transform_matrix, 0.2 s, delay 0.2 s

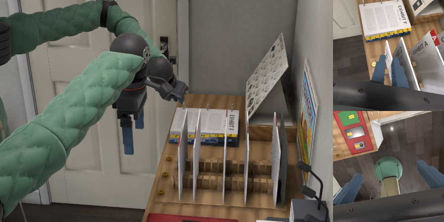R 625 -146 488, 0 0 -100, 0 -100 0, 110. L 652 444 303, 21 61 -76, 91 -40 -8, 13. Base. Camera 869 -1155 1081, -14 88 -46, 99 15 -2
right matrix: 1.000 -0.001 -0.002 0.625 -0.001 -1.000 -0.003 -0.146 -0.002 0.003 -1.000 0.488; gripper: 0.110
left matrix: 0.354 0.913 0.206 0.652 0.679 -0.401 0.614 0.444 0.643 -0.078 -0.762 0.303; gripper: 0.013
base: 0.000 0.000 0.000

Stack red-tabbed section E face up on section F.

right matrix: 1.000 -0.001 -0.002 0.626 -0.001 -1.000 -0.002 -0.146 -0.002 0.002 -1.000 0.488
left matrix: 0.029 0.999 0.025 0.671 0.764 -0.038 0.644 0.357 0.644 0.000 -0.765 0.283
